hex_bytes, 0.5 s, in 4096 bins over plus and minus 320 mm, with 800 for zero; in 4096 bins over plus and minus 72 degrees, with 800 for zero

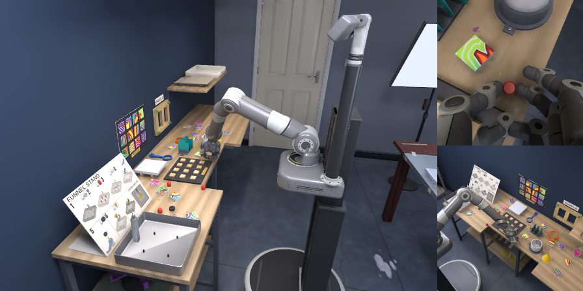R -48 922 1778, -10 85 52, 98 0 18, 18, tips 0 -23 176, 30 28 178, 0 18 176, -30 -25 119. Base. Camera 951, 0 43 90, 100 -1 0

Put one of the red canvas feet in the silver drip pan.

88B7FF71E800800800FFF800800800800800800800800800800800800800800800
